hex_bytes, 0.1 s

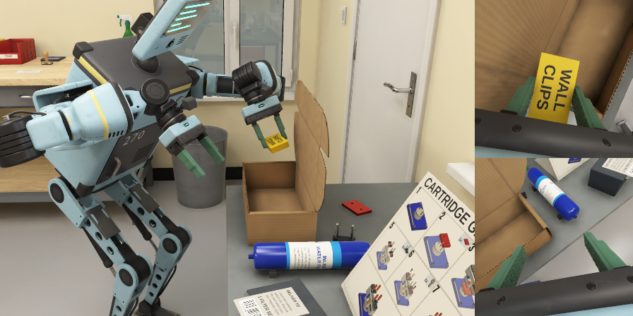R -67 409 996, 63 71 -30, -43 0 -90, 86. L 107 450 1293, 38 84 -38, -92 31 -24, 53. Base. Camera 616, 0 36 93, 100 0 0

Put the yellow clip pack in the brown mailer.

80080080080080080037D88F8428E780C81584B9B9800800800
